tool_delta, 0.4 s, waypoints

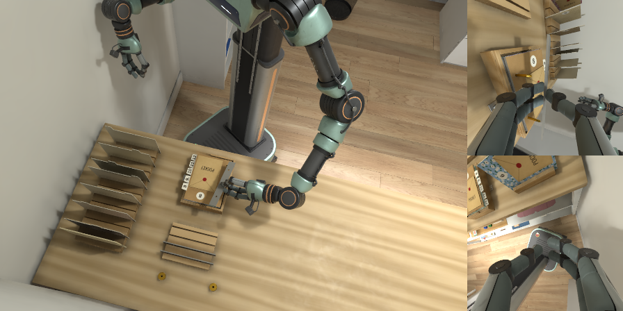R -290 1073 827, 17 93 -34, -86 31 41, 7, tips 0 -12 145, 12 12 146, -12 12 146. L 29 1140 422, -86 40 30, -34 -91 25, 0, tips 0 7 145, 12 -7 147, -12 -7 146. Base. Camera 1245, 4 90 42, 100 -5 0

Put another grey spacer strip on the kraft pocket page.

R500500500500500500501t500500500i500500500m500500500 L475491505488511482500t500478487i500519490m500517491 B500500500
